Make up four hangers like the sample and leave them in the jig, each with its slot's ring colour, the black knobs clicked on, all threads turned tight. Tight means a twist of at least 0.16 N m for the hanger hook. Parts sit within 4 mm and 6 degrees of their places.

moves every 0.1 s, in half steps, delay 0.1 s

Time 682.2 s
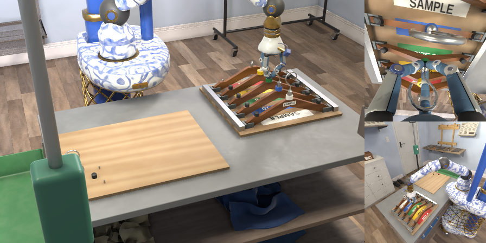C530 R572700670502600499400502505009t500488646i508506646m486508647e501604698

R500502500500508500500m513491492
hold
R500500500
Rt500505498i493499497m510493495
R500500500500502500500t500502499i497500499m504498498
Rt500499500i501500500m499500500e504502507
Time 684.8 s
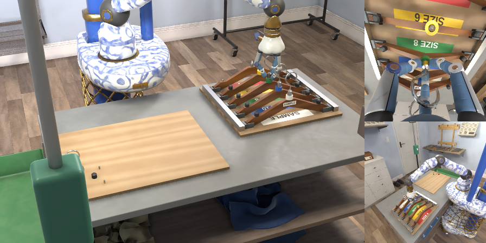C530 R572700670501600499600499505021t500482646i516510647m484509647e497605680

R498498501498394501500
R500500500500392500500
R500500500500392500500
R499500498498392501500
R497498500498392501500
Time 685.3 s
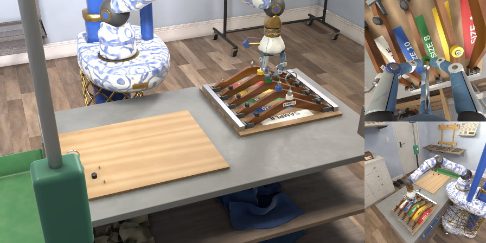C530 R572700670501600499546501589021t500482646i516510647m484509647e495608673

R500500500500392500500
R500500500500392500500e495516473
R500498500498392501500
R500498500498392501500
R500500500498392501500
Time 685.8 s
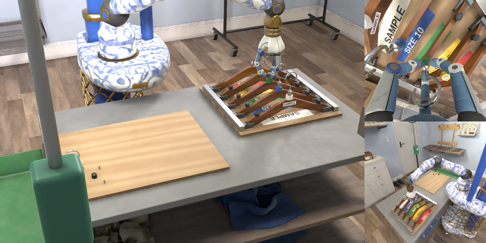C530 R572699670501600499446502584021t500482646i516510647m484509647e494611667

R499500498500392500500e496522474
R499498498500396500500
R500500500500416500500
R500500500500440500500
R500500500500468500500
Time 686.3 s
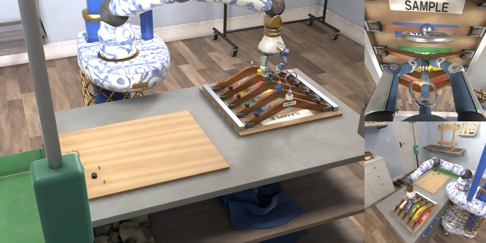C530 R572700670501600499400501509021t500482646i516510647m484509647e493616662

hold
hold
R498498501500500500500t500502500i497498500m503498500
R498498501500498500500t500505500i495497500m505497500
hold
